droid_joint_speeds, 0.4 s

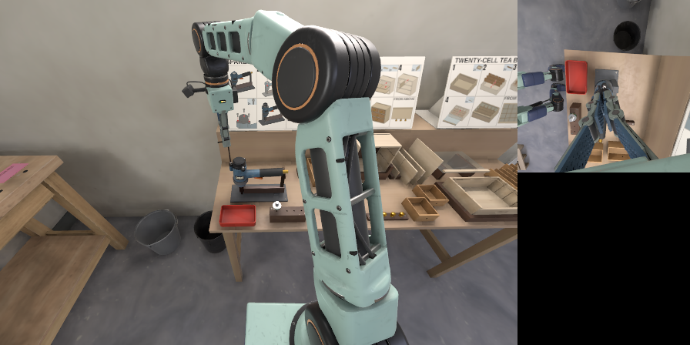R joints -15 31 21 67 -10 84 103, 524 255 1113, -1 -1 -100, 94 35 -1, 3. Torso joints 332. Base. Camera 2 136 1472, 72 1 -70, 2 -100 0

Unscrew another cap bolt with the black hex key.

[-0.22, -0.02, -0.39, -0.01, 0.21, -0.03, 1.74, 1.00, 0.000, 0.000, 0.000, 0.000]
